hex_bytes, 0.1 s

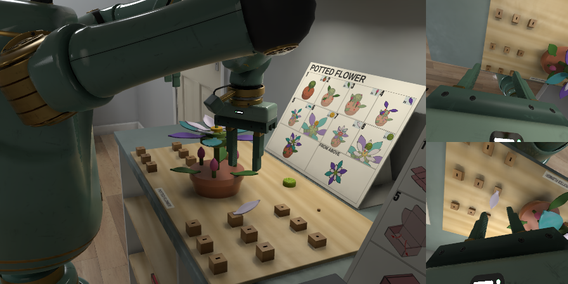R 61 294 739, 0 100 1, -84 0 54, 42. L -118 204 1140, 1 100 1, 38 1 -93, 70. Base. Camera 434, 0 32 95, 100 1 0

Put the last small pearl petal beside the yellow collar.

7FB7E68AD809801A499D88008008008008008005C9800800800
